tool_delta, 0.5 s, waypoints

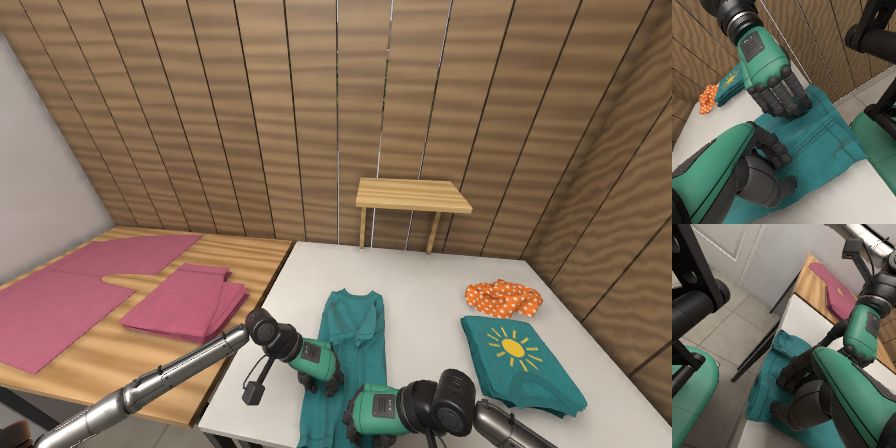R 56 574 163, -3 100 0, -97 -3 25, 20, tips 15 30 125, 21 65 125, 4 65 125, -12 66 122, -28 68 109. L -40 575 248, 2 100 -1, -100 2 7, 16, tips 15 -32 124, 21 -63 125, 4 -64 125, -13 -58 121, -28 -60 109. Base. Camera 1392, 0 50 86, 100 1 0

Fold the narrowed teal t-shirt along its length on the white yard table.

R499494501500500500502t499497499i500501500r500499500l500500500 L500506501500500500501t500500500i500501499m500499500r500499500l500500500 B500500500
